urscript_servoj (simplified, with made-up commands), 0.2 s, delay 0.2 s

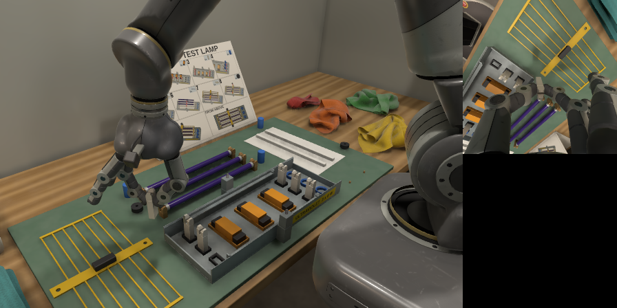R joints -25 17 -1 121 -9 42 -22, 483 196 149, 7 5 -100, 82 56 9, 5, tips 0 -15 175, 30 99 175, 0 13 177, -30 99 175. Torso joints 800. Base. Camera -7 495 565, 59 -63 -50, -72 -69 1
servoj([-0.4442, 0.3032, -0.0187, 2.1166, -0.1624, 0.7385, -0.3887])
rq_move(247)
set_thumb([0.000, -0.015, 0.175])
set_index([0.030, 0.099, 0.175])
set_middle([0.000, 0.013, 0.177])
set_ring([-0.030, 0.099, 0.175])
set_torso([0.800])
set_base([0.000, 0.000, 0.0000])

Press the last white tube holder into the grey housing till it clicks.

servoj([-0.2660, 0.1370, 0.1233, 2.3708, -0.1086, 0.6863, -1.1188])
rq_move(255)
set_thumb([0.000, 0.012, 0.160])
set_middle([0.000, -0.028, 0.151])
set_base([0.000, 0.000, -0.0002])
